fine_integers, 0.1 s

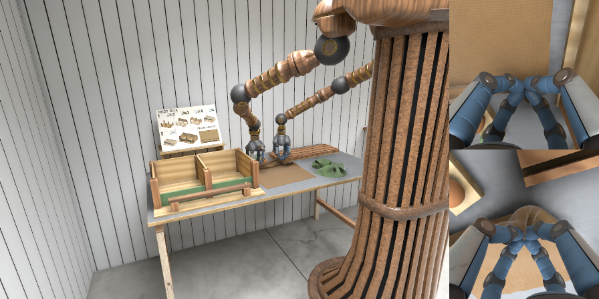R 729 88 69, -1 -1 -100, -87 -49 1, 3, tips 0 -12 173, 11 1 173, 2 11 173, -10 -2 173. L 704 301 66, -1 0 -100, -69 72 0, 6, tips 0 13 173, 9 -3 172, 0 -13 172, -12 3 172. Base. Camera -762 952 683, 92 -27 -30, -30 -95 -7
72851,8753,6905,27018,-15835,-55,336,0,-1207,17291,1101,56,17314,220,1089,17340,-981,-201,17307,70432,30104,6586,11736,-29049,-6,618,0,1300,17284,918,-346,17158,-6,-1278,17246,-1159,270,17226,0,0,0

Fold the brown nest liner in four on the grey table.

74288,8797,5626,27023,-15917,54,0,0,626,15992,-1916,14,14967,4,-1928,14880,2002,-15,14914,71605,30414,5367,11765,-29104,-12,0,0,-552,15983,-1720,-8,15061,31,1569,15043,1673,-4,15013,-5,-13,-2
